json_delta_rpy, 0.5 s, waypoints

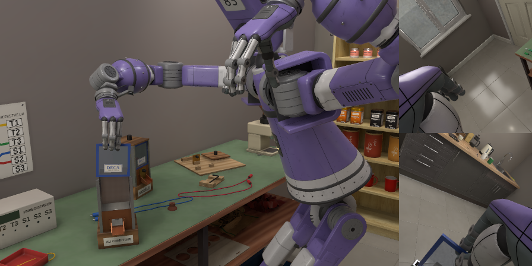R 525 32 313, 3 13 -99, -26 96 12, 0, tips 15 39 124, 21 52 126, 4 51 124, -12 50 121. L 224 460 529, 0 0 -100, -82 -57 0, 96, tips 15 12 123, 21 -106 124, 4 -106 125, -13 -107 122. Base. Camera 379 1155 611, -8 -97 -23, -100 9 -2

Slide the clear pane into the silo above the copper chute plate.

{"right": {"position": {"x": -3.3, "y": -0.8, "z": -7.4}, "rotation": {"roll": 0.0, "pitch": 0.2, "yaw": 0.0}, "thumb": {"thumb_x": 1.3, "thumb_y": 29.0, "thumb_z": -14.0}, "index": {"index_x": -1.7, "index_y": -19.1, "index_z": -8.5}, "middle": {"middle_x": 0.6, "middle_y": -5.0, "middle_z": -3.1}, "ring": {"ring_x": 0.6, "ring_y": -2.2, "ring_z": -0.9}}, "left": {"position": {"x": 0.2, "y": -0.9, "z": 0.4}, "rotation": {"roll": 0.0, "pitch": 0.3, "yaw": -0.8}}, "base": {"forward": -0.2, "left": 0.3, "turn_left": 0.0}}
